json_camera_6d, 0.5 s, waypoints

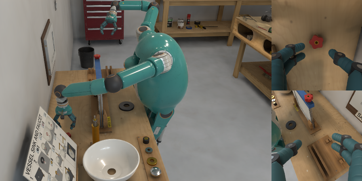R -214 -435 2020, -24 95 -22, -95 -18 26, 63, tips 0 -41 145, 12 40 147, -12 40 147. L -404 205 1548, -3 86 51, -100 2 -9, 50, tips 0 34 145, 12 -33 146, -12 -33 146. Base. Camera 1069, 3 -86 -51
{"right": {"position": [-0.214, -0.435, 2.020], "rotation": [-0.201, -0.270, -0.942, -0.949, -0.184, 0.256], "gripper": 0.063, "thumb": [0.000, -0.041, 0.145], "index": [0.012, 0.040, 0.147], "middle": [-0.012, 0.040, 0.147]}, "left": {"position": [-0.404, 0.205, 1.548], "rotation": [0.083, 0.515, -0.853, -0.996, 0.019, -0.086], "gripper": 0.050, "thumb": [0.000, 0.034, 0.145], "index": [0.012, -0.033, 0.146], "middle": [-0.012, -0.033, 0.146]}, "base": [0.000, 0.000, 0.000]}

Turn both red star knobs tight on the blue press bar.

{"right": {"position": [-0.214, -0.435, 2.020], "rotation": [-0.201, -0.270, -0.942, -0.949, -0.184, 0.255], "gripper": 0.063, "thumb": [0.000, -0.041, 0.145], "index": [0.012, 0.040, 0.147], "middle": [-0.012, 0.040, 0.147]}, "left": {"position": [-0.404, 0.241, 1.570], "rotation": [0.083, 0.515, -0.853, -0.996, 0.012, -0.090], "gripper": 0.043, "thumb": [0.000, 0.029, 0.145], "index": [0.012, -0.030, 0.146], "middle": [-0.012, -0.030, 0.146]}, "base": [0.000, 0.000, 0.000]}
